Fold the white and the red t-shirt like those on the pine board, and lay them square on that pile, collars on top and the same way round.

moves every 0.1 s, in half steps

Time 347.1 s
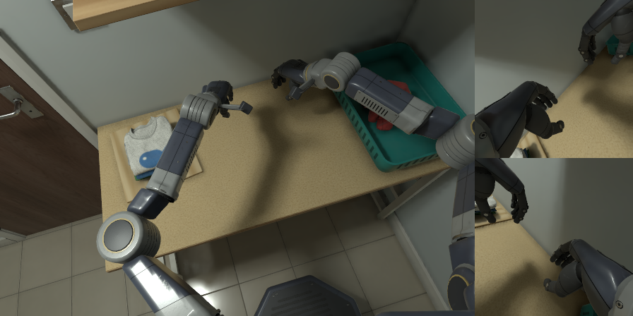C562 R522675399482598512442480579038t515520624i521573625m504573625r487574621l472576609e608637325 L478675387508598520490521403038t515480624i521427625m504427625r488426622l473425609e438635280

R546490493498506496500 L509494475499504503500
R559488491498508496500t500498500i500503500m500502500r500502500l500503500 L511492466499506503500t500501500i500499500m500499500r500499500l500499500
R572488490497510495500i500502500l500502500e545484487 L513490461499508503500
R580486493497512495500t500497500i500503500m500503500r500503500l500503500 L516490457499508503500
R583488494496512493500 L518492454499506503500l500499500e483490482
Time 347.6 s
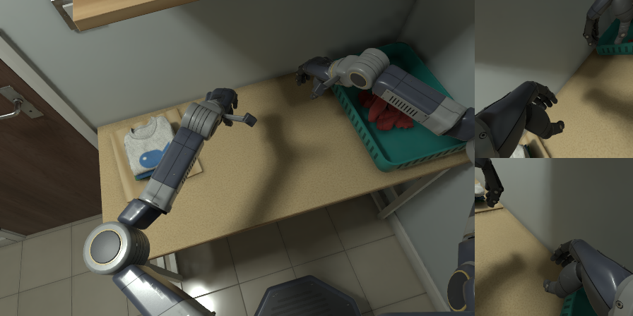C562 R540672397488599511449484585044t515518624i521576625m504576625r487577621l472579609e621634321 L482673377507598519484520403039t515480624i521426625m504426625r488425622l473424609e433635275

R581488494496512493500t500497500i500503500m500503500r500503500l500503500 L519492455497508504500t500501500e487486484
R582492496496512493500i500502500 L519492455497508504500e487492484
R582494501497512495500t500497500i500503500m500503500r500503500l500502500 L521494455499508503500i500499500m500499500r500499500l500499500
R582494503497512495500m500502500 L522496456499508503500
R580496504496512493500t500497500i500502500m500502500r500502500l500502500 L522496456499508503500t500501500r500499500l500499500e491492487
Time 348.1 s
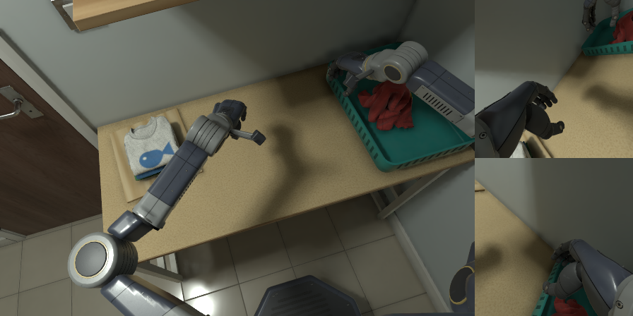C562 R564670397495599509459489591051t514514624i521580625m504580625r487580621l472582609e632632314 L488672365505598518476518405041t515481624i521425625m504425625r488425622l473423609e429632270

R580496509495514496500 L523496458499508503500e491490487
R582496512496514497500t501498500i500502500m500502500r500502500l500503500 L524498457498508501500t500501500i500499500m500499500r500499500l500499500e495494491
R582498512496516497500e517496486 L530498459498510501500e493498490
R580498513495516498500t500498500i500503500m500502500r500503500l501502500e516492487 L534498459500510500500t500501500r500499500l500499500e498500496
R580498513495516498500i500502500e512494489 L540498460499508498500e501496502
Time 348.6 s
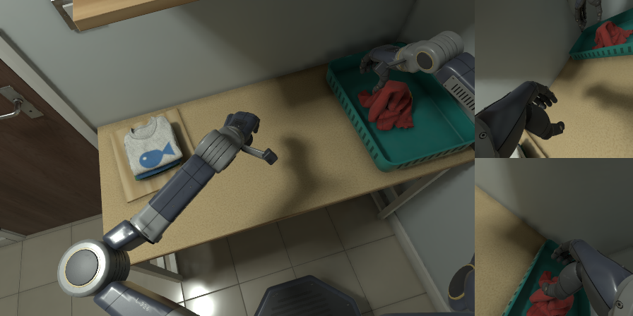C562 R587670401498600505472495596056t515512624i521583625m504582625r487583621l472585609e639630309 L496671354505598517468518407043t515482624i521424625m504424625r488424622l473422609e427630267

R582502512496518497500t500497500i500502500m500502500r500502500l500502500e512502489 L542502461499510498500t500501500i500499500m500499500r500499500l500499500
R581500515496518497500l500501500e509500491 L546500463500510500500
R580500518495516498500t500498500i500502500m500502500r500502500l500502500e503500496 L548498463500510500500t500501500
R570502516497514499500e499500503 L545498466500508500500
R560504513497512499500t500499500m500502500e498500501 L539500472500506500500
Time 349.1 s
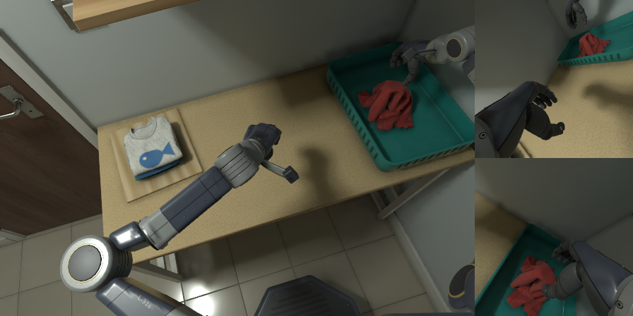C562 R608671406499600501487499599061t515509624i521585625m504584625r487586621l472588609e642630307 L509671344507598516460518410045t515483624i521423625m504423625r488423622l473421609e428629268

R546502509497510499500 L530500479500506500500
R531498506499508498500 L521498484
R514498501 L509498491
hold
hold
hold
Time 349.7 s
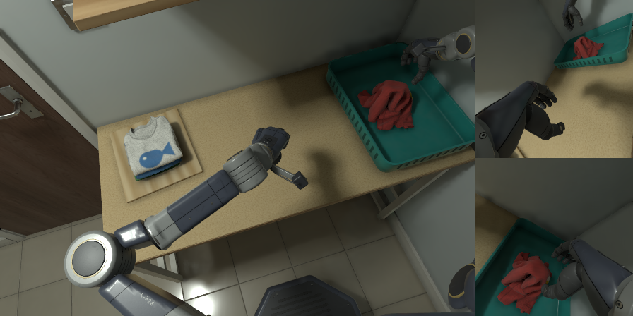C562 R615671407500600500492500600062t515509624i521585625m504586625r487586621l473588609e642630307 L513671342507598516458517411045t515483624i521423625m504423625r488423622l473421609e429629270

hold
hold
hold
R498496496
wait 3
R498498496 B503500500
B513498500
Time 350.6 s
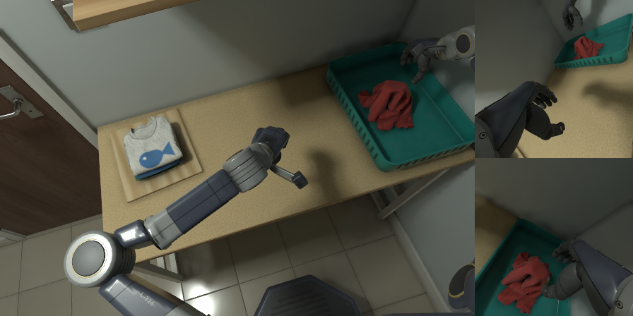C562 R614671408500600500492500600062t515509624i521585625m504586625r487586621l473588609e641630307 L512671342507598516458518411045t515483624i521423625m504423625r488423622l473421609e429629270

B526496499
B534495499
B535495499
R498500501 L500500500 B529496499
B517498500
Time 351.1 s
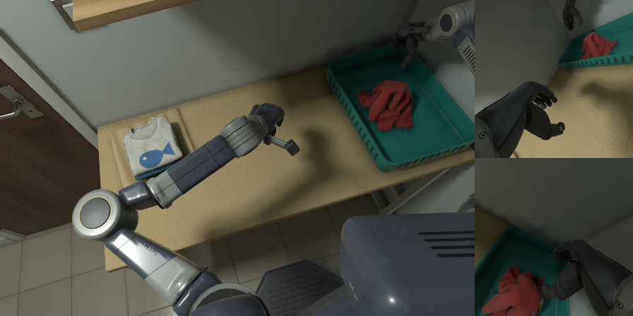C562 R612673427500600499492501600062t515509624i521585625m504586625r487586621l473588609e640630324 L511672362507599515458517411045t515483624i521423625m504423625r488423622l473421609e428629287

hold
hold
hold
hold
hold
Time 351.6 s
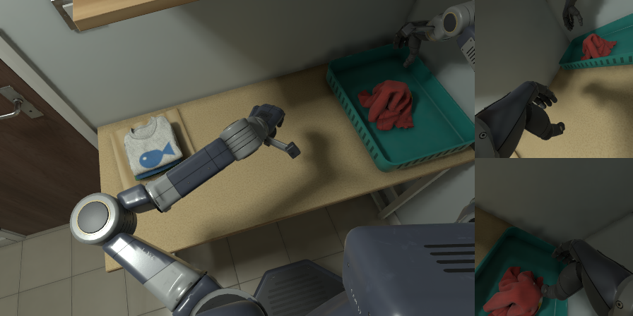C562 R613671424500600500492500600062t515509624i521585625m504586625r487586621l473588609e640630324 L511671359507598516458518411045t515483624i521423625m504423625r488423622l473421609e427629288

hold
hold
hold
hold
hold
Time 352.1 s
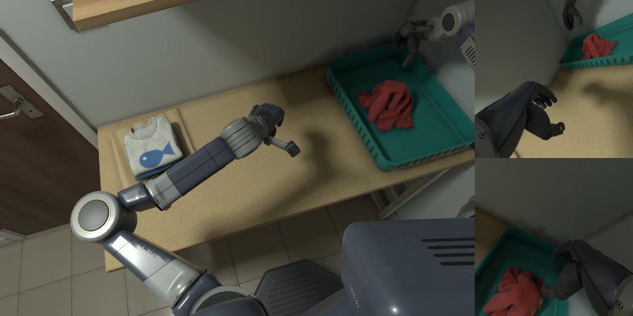C562 R613671425500600500492500600062t515509624i521585625m504586625r487586621l473588609e640630325 L511671360507598516458518411045t515483624i521423625m504423625r488423622l473421609e427629288

R493506499500502500500m500499500l500499500
R488514500500506500500t500502500i500498500m500497500r500498500l500498500
R486522499500508500500t500506500m500499500l500498500
R481530499500510500500t500504500i500497500m500497500r500496500l500498500
R477536499500514500500t500505500i500497500m500499500l500497500
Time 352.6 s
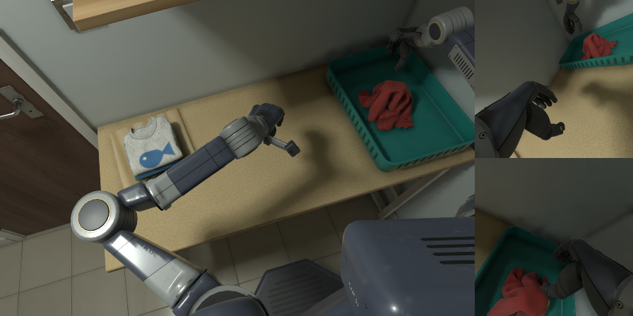C562 R609677425500600500500500600055t515513624i521583625m504583625r487583621l473585610e639632326 L511671360507598516458517411045t515483624i521423625m504423625r488423622l473421609e427629288

R473540501500516500500t501511499i500493500m500496500r500495500l500496500
R471544502500516500500t500500501i500499500m500499500
R473542501502514499500t500507500i500496500m500497500r500496500l500496500e482508517
R477538499502514499500t499498500m500497500l500498500
R478532498500512500500t500504499m500499500r500498500l500498500
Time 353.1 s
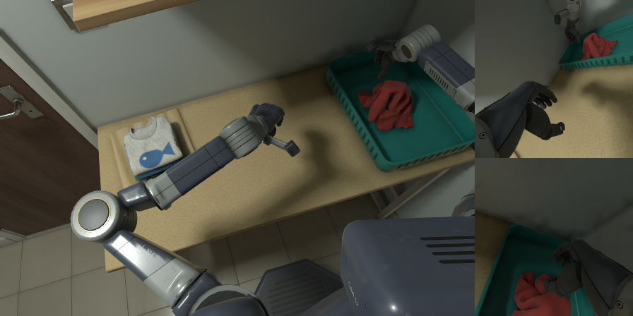C562 R602689426500600500514500599045t515519624i521577625m504579625r487578621l473580610e635635329 L511671360507598516458517411045t515483624i521423625m504423625r488423622l473421609e427629288

R483524498500508500500t501510498i500494499m500497499
R490516499500506500500t500501500i500499500m500499500
R495508498t500505500i500496500m500498500
Rt499493501i500502500m500498500
Rm500498500
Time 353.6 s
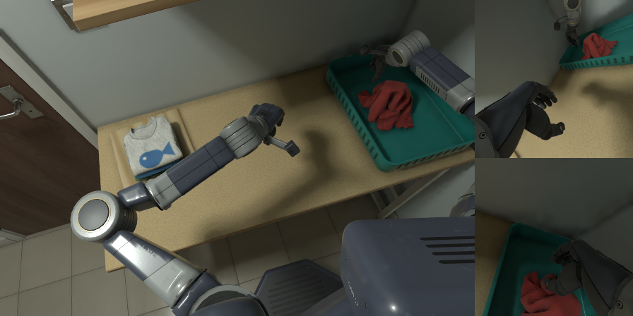C562 R600693427500600500517500598039t515522624i521574625m504577625r487577621l473579610e633637330 L511671360507598516458517411045t515483624i521423625m504423625r488423622l473421609e427629288

hold
R498498496l500499500
R498504496500498500500
R498512496500496500500t500501500m500501500r500499500
R498520496500492500500t501505499i500498500m500499500
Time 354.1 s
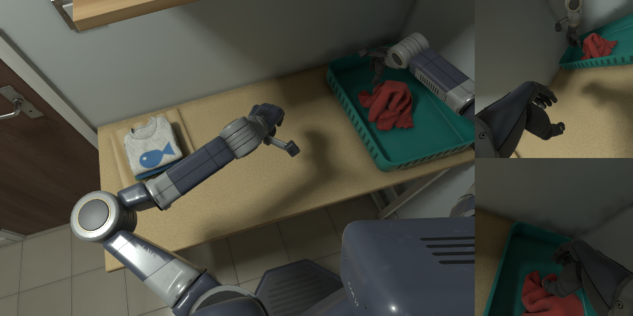C562 R600695426500600500515500599043t515518624i521576625m504576625r487577621l472578609e633638330 L511671360507598516458517411045t515483624i521423625m504423625r488423622l473421609e427629288

R498528496500488500500t500501500i500499500r500498500l500499500
R498534496500486500500t501504500i500498500
R498538496502486499500t500499501m500498501l500498500e499520498
R497542495502484499500t500503500m500500501e499520498
R498542496500484500500t500499500m500499500r500499500
